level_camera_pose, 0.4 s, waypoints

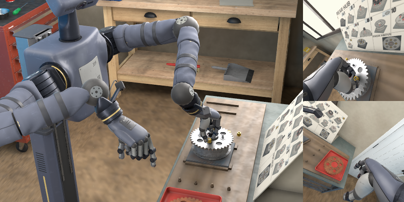R -66 724 1003, 0 100 0, 91 0 -42, 56, tips 15 -1 125, 15 95 126, 6 44 74, -10 40 65, -22 39 59. L 170 853 1295, 0 100 -1, -85 0 -53, 8, tips 16 -30 124, 15 -64 126, 6 -44 71, -10 -40 65, -22 -40 57. Base. Camera 1826, -2 48 88, 100 4 0
R483681501500600500591500458056t500500500i500500500m500500500r500500500l500500500 L543713574500600499415500447008t500500500i500500500m500500500r500500500l500500500 B500500500

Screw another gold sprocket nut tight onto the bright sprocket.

R484681501500600500591500458056m500500499l501500500 L542713574500600500450500413009t499501500m500500503r500500501l501501502
